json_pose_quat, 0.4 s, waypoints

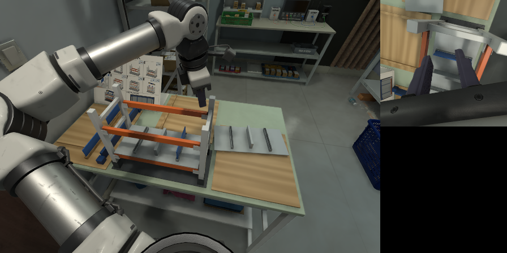R 690 -52 1152, 16 -17 -97, -98 -17 -13, 34. Base. Head -2 45. Camera 251 -3 1468, 71 -3 -70, -4 -100 0
{"arm": {"position": [0.690, -0.052, 1.152], "rotation": [0.013, 0.757, -0.642, 0.118], "gripper": 0.034}, "base": [0.000, 0.000, 0.000], "head": [-0.040, 0.781]}

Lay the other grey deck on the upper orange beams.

{"base": [-0.027, -0.079, 0.034], "head": [-0.040, 0.783]}
